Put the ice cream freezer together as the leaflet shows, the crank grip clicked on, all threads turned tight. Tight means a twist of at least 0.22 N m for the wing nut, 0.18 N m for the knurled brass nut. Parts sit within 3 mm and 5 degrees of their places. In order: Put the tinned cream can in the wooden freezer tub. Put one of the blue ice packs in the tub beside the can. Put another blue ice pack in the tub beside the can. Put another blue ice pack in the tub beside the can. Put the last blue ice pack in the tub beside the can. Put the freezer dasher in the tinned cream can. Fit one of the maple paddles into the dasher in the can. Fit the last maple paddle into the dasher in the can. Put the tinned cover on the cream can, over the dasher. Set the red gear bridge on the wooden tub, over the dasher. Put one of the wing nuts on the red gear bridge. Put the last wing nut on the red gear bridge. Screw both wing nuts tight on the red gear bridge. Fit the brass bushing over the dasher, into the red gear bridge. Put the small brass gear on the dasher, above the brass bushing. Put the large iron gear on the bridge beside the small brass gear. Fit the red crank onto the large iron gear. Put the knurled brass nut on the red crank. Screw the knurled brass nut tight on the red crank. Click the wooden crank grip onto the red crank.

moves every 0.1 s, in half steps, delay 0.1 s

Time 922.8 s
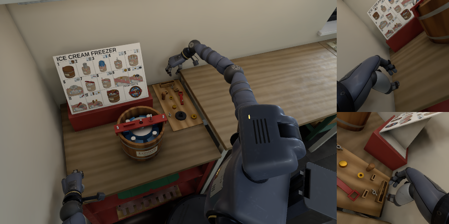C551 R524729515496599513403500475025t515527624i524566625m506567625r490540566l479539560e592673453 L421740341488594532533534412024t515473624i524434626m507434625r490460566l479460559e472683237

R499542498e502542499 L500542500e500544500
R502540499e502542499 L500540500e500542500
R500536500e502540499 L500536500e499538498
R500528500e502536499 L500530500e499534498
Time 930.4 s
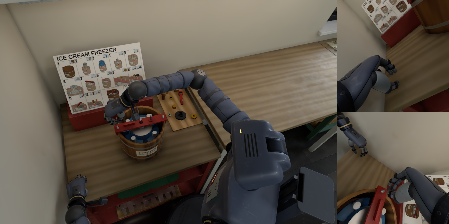C551 R456699396498599514402500481008t515535624i524557626m506557625r490542556l478542551e546668438 L421752341488594532533534412024t515473624i524434626m507434625r490460566l479460559e472696237

R501526502
R500520500
R500516500
R502514499
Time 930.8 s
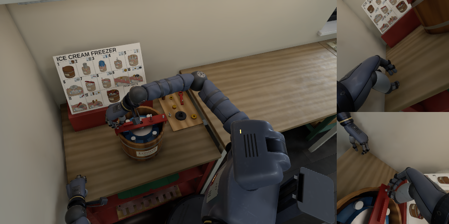C551 R456705396498599514402500481008t515535624i524557626m506557625r490542556l478542551e547671439 L421752341488594532533534412024t515473624i524434626m507434625r490460566l479460559e472696237

R502514499500502500500
R500510500
Re503494501
R501502497
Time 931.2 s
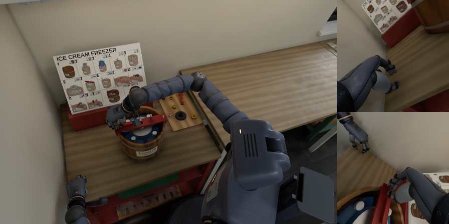C551 R456707397497599514402500482008t515535624i524557625m506557625r490542556l478542551e547672439 L421752341488594532533534412024t515473624i524434626m507434625r490460566l479460559e472696237

hold
Rt503508498i499495498m500496498
Rt501503499i500498499m500499499
Rt500499500i500501500m500501500
Rt500498500i500502500m500502500
Rt500497500i500504500m500503500
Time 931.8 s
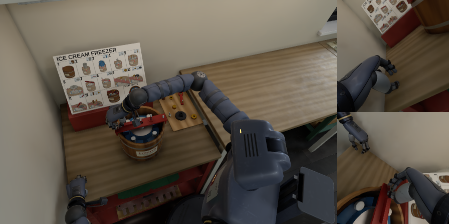C551 R456707397498599514402500482009t515534624i525558625m506558625r490542556l478542551e547671439 L421752341488594532533534412024t515473624i524434626m507434625r490460566l479460559e472696237

Rt500496500i500504500m500504500
Rt500493500i500509500m500509500r500500503l501498502
Ri499507500r500499504l500499503
Rm500504500r500498507l501498506
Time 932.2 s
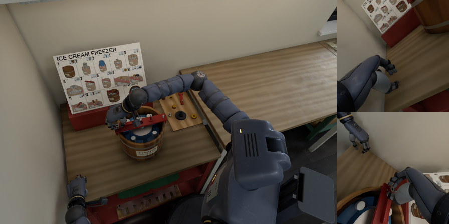C551 R456708396498599514402500482019t515530624i524563625m506564625r490542556l478542551e547671439 L421752341488594532533534412024t515473624i524434626m507434625r490460566l479460559e472696237

Rr500500504l500499503
Rt500496501r500500504l501498503
Rt500495501r500500502l501499503
Rr500500502
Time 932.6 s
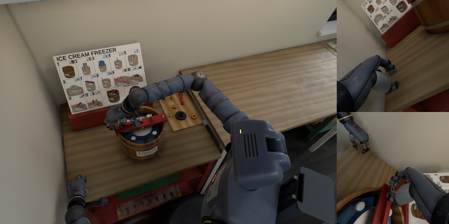C551 R456708396498599514402500481025t515528624i524568625m506568625r490541563l478539556e547671439 L421752341488594532533534412024t515473624i524434626m507434625r490460566l479460559e472696237

Rt501495501r500500502l500500502
R503498501
R503484501r500499501
R502468499
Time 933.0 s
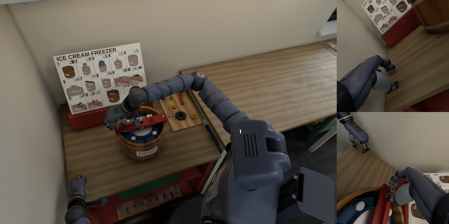C551 R456707396498599514402500481026t515527624i524568625m506568625r490541565l479539559e547671439 L421752341488594532533534412024t515473624i524434626m507434625r490460566l479460559e472696237

R502460499t500496500
R500466500t499501500
R500480500t499503499
hold
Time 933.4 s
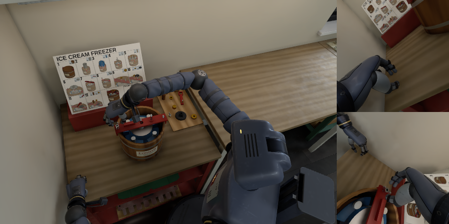C551 R456700396498599514402500482029t515524625i524568625m506568625r490540566l479539559e546668438 L421752341488594532533534412024t515473624i524434626m507434625r490460566l479460559e472696237

hold
R500500500
hold
R499492498 L500492500
R500480500e500480500 L500480500e500482500
R500468500e502464499 L500468500e500466500
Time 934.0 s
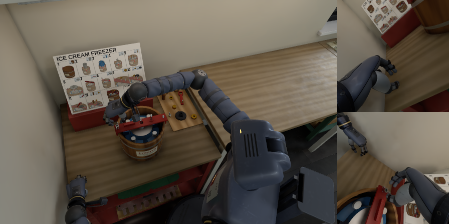C551 R456698396498599514402500482027t515526624i524568625m506568625r490540566l479539559e546666438 L421751341488594532533534412024t515473624i524434626m507434625r490460566l479460559e472694237

R502456499e500458500 L500456500e500458500
R502448499e499456498 L502448499e499454498
R500454500e500458500 L500454500e499458498
R500462500e500462500 L500462500e500464500
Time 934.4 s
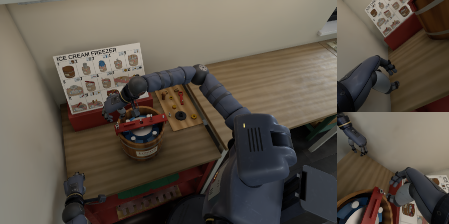C551 R456688396498599514402500482027t515526624i524568625m506568625r490540566l479539559e546657438 L421741341487594532533534412024t515473624i524434626m507434625r490460566l479460559e472685237

R500466500e500464500 L500466500e500464500
R500466500e500466500 L500464500e500464500
R500466500e500466500 L500466500e500466500
R500464500e500466500 L500466500e500466500
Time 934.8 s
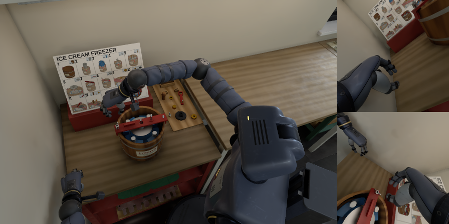C551 R456682396498599514402500482027t515526624i524568625m506568625r490540566l479539559e546651438 L421734341488594532533534412024t515473624i524434626m507434625r490460566l479460559e472679237

R500466500e500466500 L500466500e500466500
R500466500e500466500 L500466500e500466500
R500468500e501466502 L502468499e502466499
R500462500e501462502 L502462499e502462499
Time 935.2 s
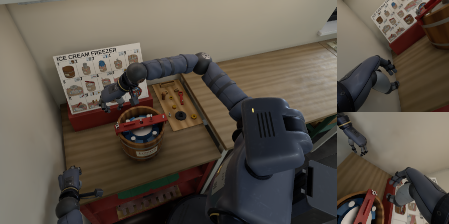C551 R456674396498599514402500482027t515526624i524568625m506568625r490540566l479539559e546643438 L421727341488594532533534412024t515473624i524434626m507434625r490460566l479460559e472672237

R502456499e500456500 L500454500e500456500
R502456499e500458500 L500456500e500456500
R500464500e501460502 L500464500e501460502
R500474500e501466502 L500474500e501466502
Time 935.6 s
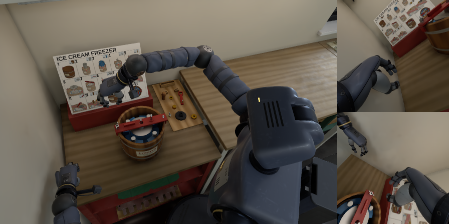C551 R456665396498599514402500482027t515526624i524568625m506568625r490540566l479539559e546635438 L421718341488594532533534412024t515473624i524434626m507434625r490460566l479460559e472663237

R500488500e503478501 L500486500
Re500494500
hold
hold
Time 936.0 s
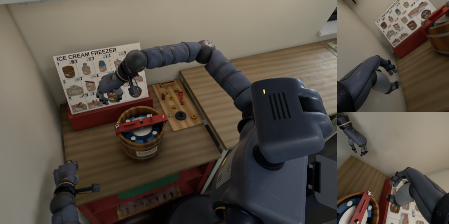C551 R456662396498599514402500482027t515526624i524568625m506568625r490540566l479539559e546630438 L421715341488594532533534412024t515473624i524434626m507434625r490460566l479460559e472659237

hold
hold
B500500493
B500500479
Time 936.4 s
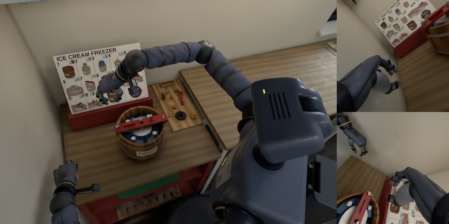C551 R456662397498599514402500482027t515526624i524568625m506568625r490540566l479539559e547630438 L421715341488594532533534412024t515473624i524434626m507434625r490460566l479460559e472659238

R501498504 L501498504 B500500460
B500500446
R505500509 L503498508 B500500439
B500500440
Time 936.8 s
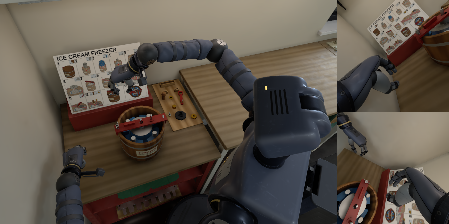C551 R467662412500599514400500494027t515526624i524568625m506568625r490540566l479539559e560630442 L426714361492594533522534409024t515473624i524434626m507434625r490460566l479460559e465658249

B500500447
B500500461
R498498494 B500500479
L498500494
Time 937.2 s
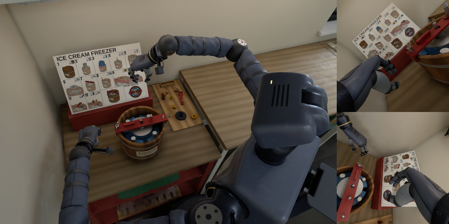C551 R484662428501599514400500508027t515526624i524568625m506568625r490540566l479539559e581630444 L435714384496594534508534406024t515473624i524434626m507434625r490460566l479460559e456658269

R496498495
hold
hold
hold
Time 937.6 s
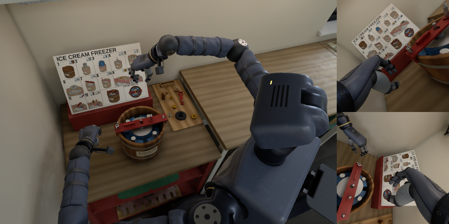C551 R483662428501599514400500508027t515526624i524568625m506568625r490540566l479539559e582630444 L434714384497594534508534406024t515473624i524434626m507434625r490460566l479460559e456658270

R503504503i500499500m500499500
R511522507t500502500
R522544514498500501500t501506499i500497499m500497499r500500498l500501499
R534566525496500501500t500501500i500499500m500499500r500500501l500501500
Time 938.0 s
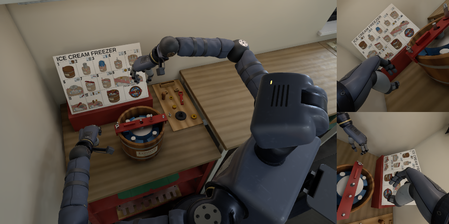C551 R485665429502599514400500508025t515527624i524567625m506567625r490540566l479539559e583631445 L434714384497594534508534406024t515473624i524434626m507434625r490460566l479460559e456658270

R541582533494502500500m500501500r500500501l500500501
R543590534494502500500r500500501
R542590532m500501500e554536511
R544588530496500501500
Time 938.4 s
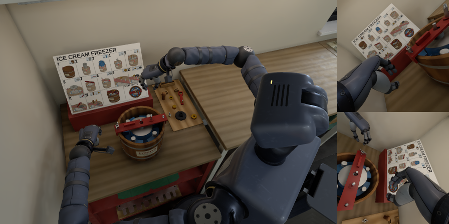C551 R493683435501599510400500509025t515527624i524567625m506567625r490540566l478539560e593640448 L434714384497594534508534406024t515473624i524434626m507434625r490460566l479460559e456658270

R544588530494500502500
R544590531494502500500
R543590534496502499500
R542588532496500499500
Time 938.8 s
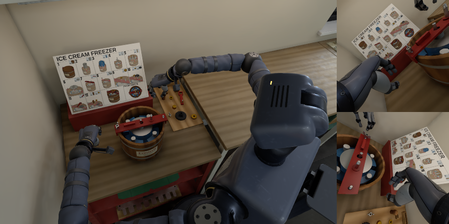C551 R503702442501600506401500510025t515527624i524567625m506567625r490540566l478539560e604648449 L434714384497594534508534406024t515473624i524434626m507434625r490460566l479460559e456659270

R542588532496500501500
R542588532496502501500e534524495
R542590532496502501500e530520494
R542590532494502502500
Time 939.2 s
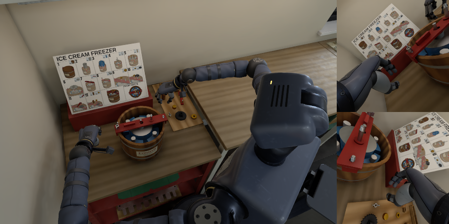C551 R512721449500600503401500511025t515527624i524567625m506567625r490540566l478539560e613655448 L434714384497594534508534406024t515473624i524434626m507434625r490460566l479460559e456659270

R542588530
R530572521498500501500
R517554513498500501500
R506528504
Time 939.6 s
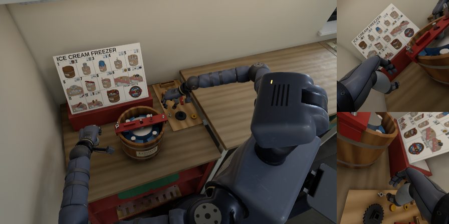C551 R520740454500600500401500511025t515527624i524567625m506567625r490540566l478539560e617661446 L434714384497594534508534406024t515473624i524434626m507434625r490460566l479460559e456658270

hold
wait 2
R500500500
R500504500
R502522499499502498500
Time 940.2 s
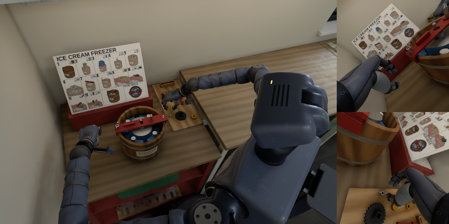C551 R520741454499600500401499511025t515527624i524567625m506567625r490540566l478539560e617662446 L434714384497594534508534406024t515473624i524434626m507434625r490460566l479460559e456658270

R504542499499504498500
R504552499
R503550501500502500500
R500544500
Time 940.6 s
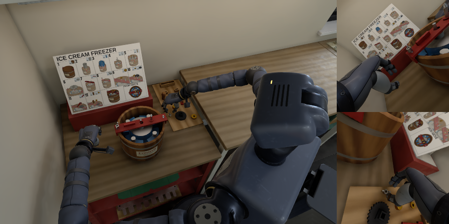C551 R520748454500600500401500513025t515527624i524567625m506567625r490540566l478539560e615665446 L434714384497594534508534406024t515473624i524434626m507434625r490460566l479460559e456658270

R500538500
R500522500
hold
hold
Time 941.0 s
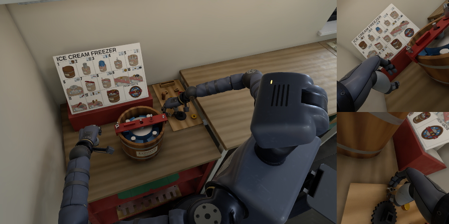C551 R520756454501600500401501514025t515527624i524567625m506567625r490540566l478539560e613669445 L434714384497594534508534406024t515473624i524434626m507434625r490460566l479460559e456658270

Rt500503500i500496500m500496500
Rt500504500i500495500m500495500
R500500500i500495500
Rt500503500i500495500m500495500
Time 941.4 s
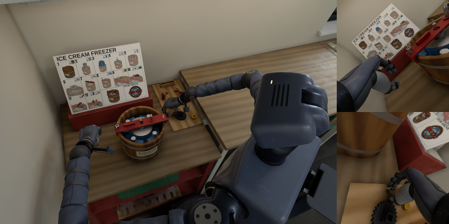C551 R520756454500600500401500514018t515530624i524563625m506563625r490540566l478539560e613669445 L434714384497594534508534406024t515473624i524434626m507434625r490460566l479460559e456658270

Rt500503500i500495500m500495500
Rt500503500i500495500m500495500
Rt500503500i500495500m500495500
Rt500499500i500495500m500500499
